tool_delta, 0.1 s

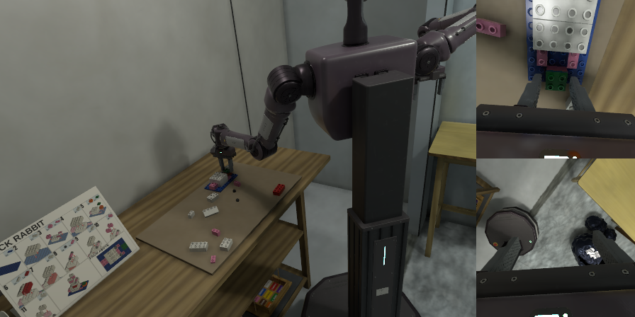R 766 565 1459, 0 100 0, 99 0 15, 110. L -183 811 1474, 0 100 0, -85 0 52, 42. Base. Camera 864, -7 46 89, 99 15 0

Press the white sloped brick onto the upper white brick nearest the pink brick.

R500500500500500500500 L509498476500500503500 B500500500
